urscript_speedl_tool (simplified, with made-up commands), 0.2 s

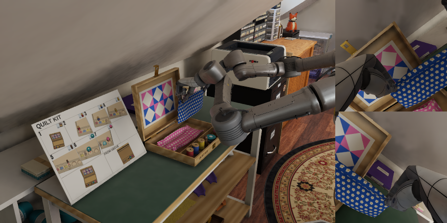R 183 561 1597, -22 97 15, -80 -26 54, 0, tips 17 43 135, 18 56 136, 7 48 68, -11 46 60. L 68 562 1424, -22 96 15, 80 26 -54, 0, tips 18 -47 134, 17 -62 136, 7 -49 68, -11 -47 60. Base. Camera 738, 0 40 92, 100 0 0

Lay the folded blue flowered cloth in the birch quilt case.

right: speedl(in_tool([0.228, 0.014, 0.004, -0.18, -0.03, 0.00]), a=5)
right: rq_move(255)
right: set_thumb([0.000, 0.000, 0.000])
right: set_index([0.000, 0.000, 0.000])
right: set_middle([0.000, 0.000, 0.000])
right: set_ring([0.000, 0.000, 0.000])
left: speedl(in_tool([-0.230, -0.014, 0.004, 0.19, 0.02, 0.00]), a=5)
left: rq_move(255)
left: set_thumb([0.000, 0.000, 0.000])
left: set_index([0.000, 0.000, 0.000])
left: set_middle([0.000, 0.000, 0.000])
left: set_ring([0.000, 0.000, 0.000])
set_base([0.000, 0.000, 0.00])
